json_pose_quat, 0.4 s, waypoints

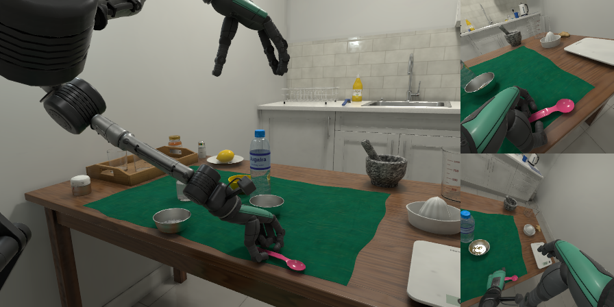R 552 64 390, 0 0 -100, 100 0 0, 96, tips 15 -12 123, 21 106 124, 4 106 125, -13 107 122, -28 104 102. L 592 51 -1, 22 -33 -92, -84 -54 -1, 14, tips 17 -27 106, 17 -67 108, 7 -44 74, -10 -40 66, -22 -39 59. Camera 387 -527 371, 20 95 -23, 98 -21 -3
{"right": {"position": [0.552, 0.064, 0.390], "rotation": [0.001, -0.707, -0.707, 0.001], "gripper": 0.096, "thumb": [0.015, -0.012, 0.123], "index": [0.021, 0.106, 0.124], "middle": [0.004, 0.106, 0.125], "ring": [-0.013, 0.107, 0.122], "little": [-0.028, 0.104, 0.102]}, "left": {"position": [0.592, 0.051, -0.001], "rotation": [0.092, 0.860, -0.469, 0.179], "gripper": 0.014, "thumb": [0.017, -0.027, 0.106], "index": [0.017, -0.067, 0.108], "middle": [0.007, -0.044, 0.074], "ring": [-0.010, -0.040, 0.066], "little": [-0.022, -0.039, 0.059]}}

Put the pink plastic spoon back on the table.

{"right": {"position": [0.551, 0.064, 0.390]}, "left": {"position": [0.592, 0.052, 0.026], "gripper": 0.033, "thumb": [0.014, -0.013, 0.113], "index": [0.015, -0.083, 0.115]}}
